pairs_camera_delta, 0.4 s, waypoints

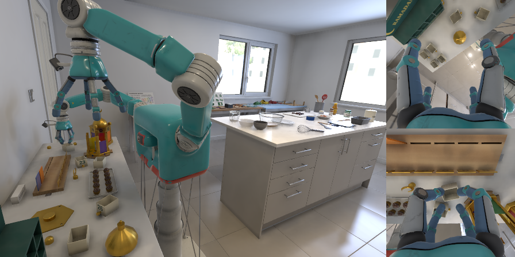R -755 75 1142, -4 96 28, 31 -25 92, 36, tips 0 -25 123, 25 0 123, 0 25 123, -24 0 123. L -250 -45 476, -4 96 26, -55 -24 80, 126, tips 0 73 123, 73 0 123, 0 -73 123, -73 0 123. Base. Camera 577, 4 -96 -27

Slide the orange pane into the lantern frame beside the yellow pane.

R: position x=-15 y=+72 z=-143 rotation rx=-0.5 ry=-0.1 rz=-0.1 grip=+1 index index_x=+0 index_y=+0 index_z=+0 middle middle_x=+0 middle_y=+0 middle_z=+0 ring ring_x=+0 ring_y=+0 ring_z=+0 | L: position x=+0 y=+0 z=+0 | base forward=+0 left=+0 turn_left=+0.0
